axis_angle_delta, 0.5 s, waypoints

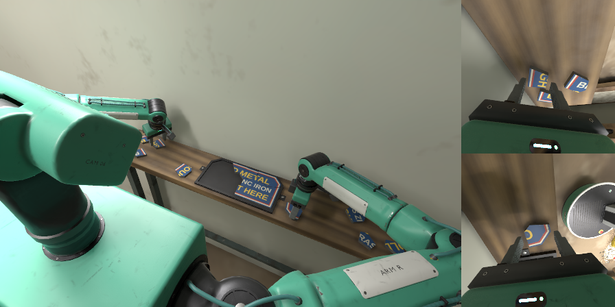R 555 -259 39, 0 8 -100, -100 1 0, 66. L 641 393 39, 16 31 -94, -88 47 0, 51. Base. Camera -25 -283 780, 67 32 -68, 43 -90 0

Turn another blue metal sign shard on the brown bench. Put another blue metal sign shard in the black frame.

right position: -0.1 0.0 -1.8; rotation: -0.15 -0.08 0.99 2.1
left position: 0.0 -0.2 -2.1
base: 0.0 0.0 0.0
